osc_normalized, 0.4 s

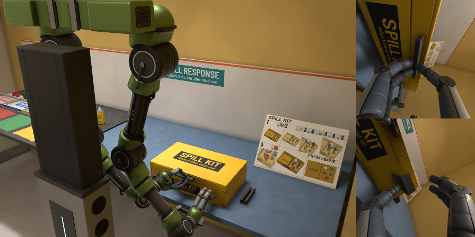R 324 -289 915, 95 1 32, -32 -21 93, 55, tips 0 -37 145, 12 36 147, -12 35 147. L 381 -141 926, 91 -34 -24, 25 0 97, 4, tips 0 10 146, 12 -11 144, -12 -11 146. Base. Camera -684 -814 1736, 77 51 -38, 55 -84 -1

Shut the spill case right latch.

[0.043, -0.010, 0.095, 0.096, 0.030, 0.035, 0.13, 0.000, 0.000, 0.000, 0.000, 0.000, 0.000, 0.000, 0.000, 0.000, 0.000, 0.000, 0.000, 0.000, 0.000, 0.000, 1.00, 0.000, 0.000, 0.000, 0.000, 0.000, 0.000, 0.000, 0.000, 0.000, 0.000, 0.000, 0.000]
